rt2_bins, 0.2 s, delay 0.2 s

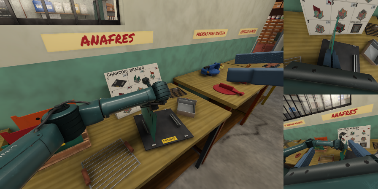R 320 -199 483, 67 71 -20, 73 -68 1, 110. L 601 -59 191, 65 15 -75, 23 -97 1, 3. Base. Camera 120 -5 547, 85 -4 -52, -5 -100 0

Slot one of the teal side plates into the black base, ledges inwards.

0 128 128 128 128 128 128 0 129 129 122 129 128 129 255 128 128 128
